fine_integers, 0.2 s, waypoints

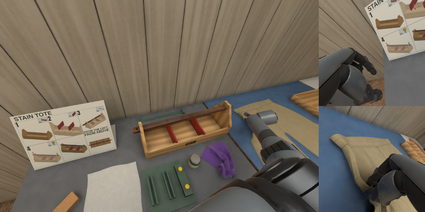R 344 -838 23, 1 -8 -100, 38 -92 8, 0, tips 16 34 124, 24 51 125, 6 50 126, -13 40 60. L 443 445 217, 0 -1 -100, -96 -28 0, 21, tips 17 -21 124, 26 -72 125, 6 -44 75, -13 -40 67. Base. Head -25 44. Camera 125 -35 721, 65 -30 -69, -42 -91 0
34354,-83813,2280,30016,5979,-138,0,1599,3437,12419,2384,5119,12467,560,5026,12567,-1324,4011,5970,44293,44479,21727,25127,-18803,79,2058,1725,-2080,12409,2579,-7195,12523,560,-4382,7485,-1308,-3999,6670,0,0,0,-4375,7679

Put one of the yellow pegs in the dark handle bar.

34568,-83168,2934,29914,6102,-124,0,1818,5149,11863,2287,4460,12207,560,4126,12085,-1333,4165,5674,44271,44511,21738,25127,-18803,83,2011,1737,-2082,12414,2610,-7213,12527,560,-4385,7376,-1310,-3998,6703,1,0,-1,-4371,7680
